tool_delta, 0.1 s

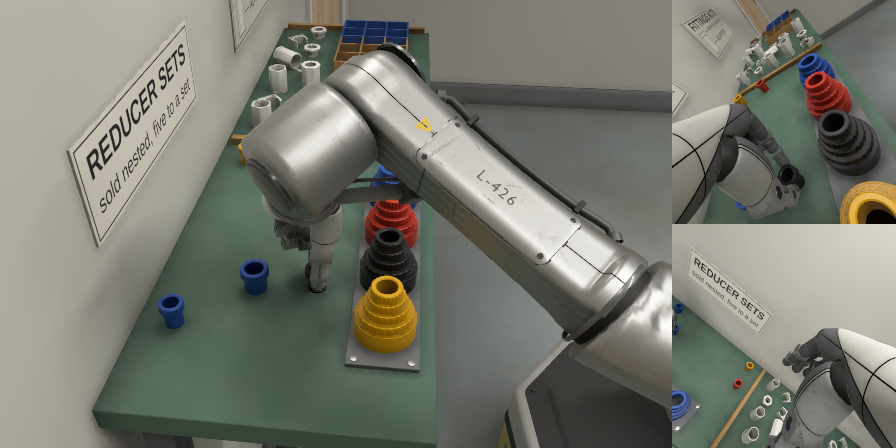R 88 154 784, 0 100 0, -100 0 2, 104, tips 9 -10 133, 25 112 135, 7 113 135, -11 113 131. L -23 436 495, 0 100 0, 15 0 -99, 12, tips 15 -32 134, 16 -72 135, 7 -47 80, -11 -43 72. Camera 469, 0 61 79, 100 0 0

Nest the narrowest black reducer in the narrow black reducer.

R500500500500500500500 L500500500500500500488t502478493i503522493m500500497r500499497
